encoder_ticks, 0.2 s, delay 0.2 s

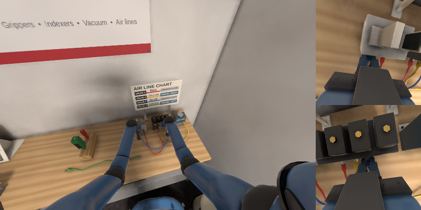R joints -10 24 67 0 -64 1, 672 -113 941, 46 8 -89, 16 -99 -1, 14. L joints -9 22 73 0 -74 19, 634 122 941, 35 -6 -94, 15 -98 12, 14. Torso joints 817. Base. Camera 104 -8 1748, 73 -6 -69, -8 -100 0
1937,2326,2808,2050,1321,2056,14,1942,2296,2878,2052,1202,2269,14,817,0,0,2048

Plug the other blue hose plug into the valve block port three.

1938,2327,2810,2050,1337,2054,0,1941,2291,2887,2050,1207,2273,0,817,1,0,2048
